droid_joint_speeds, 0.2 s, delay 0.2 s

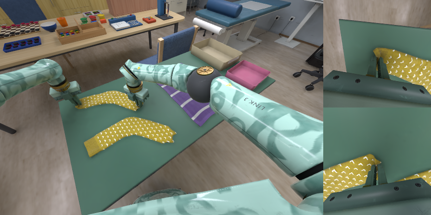R joints 88 -10 -102 41 -116 89 -114, 570 44 814, 1 1 -100, -64 -77 -1, 6. L joints 91 33 -107 43 124 -83 51, 630 372 814, 1 0 -100, 30 -95 0, 7. Torso joints 283. Base. Head -9 53. Camera 161 -12 1310, 59 -9 -80, -16 -99 0

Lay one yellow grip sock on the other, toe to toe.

[-0.02, -0.10, 0.00, -0.20, 0.02, 0.01, -0.11, 0.99, 0.00, -0.04, 0.01, -0.03, 0.00, -0.01, 0.01, 0.98, 0.000, 0.000, 0.000, 0.00, 0.00, 0.00]
